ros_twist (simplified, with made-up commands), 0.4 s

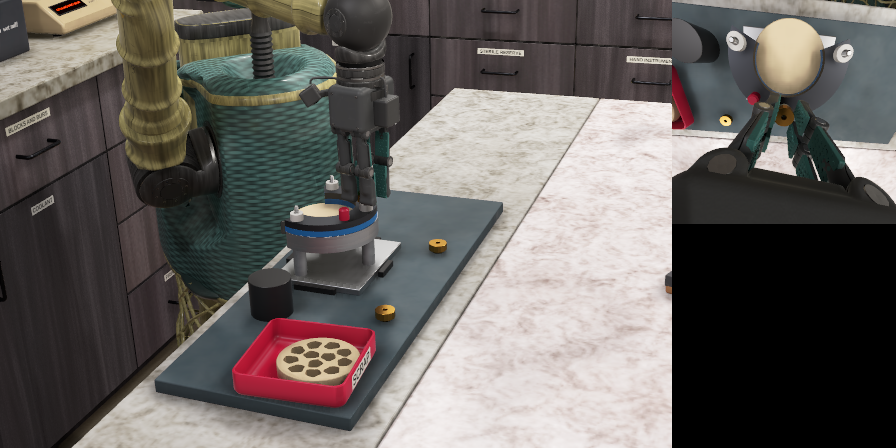R 784 -66 1163, 0 0 -100, -58 81 0, 21. Camera 2058 -535 1700, -87 29 -40, 34 94 -5

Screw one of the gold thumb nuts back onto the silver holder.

twist: {linear: {x: 0.000, y: 0.000, z: 0.000}, angular: {x: 0.00, y: 0.00, z: 0.00}}
gripper: {position: 0.032}
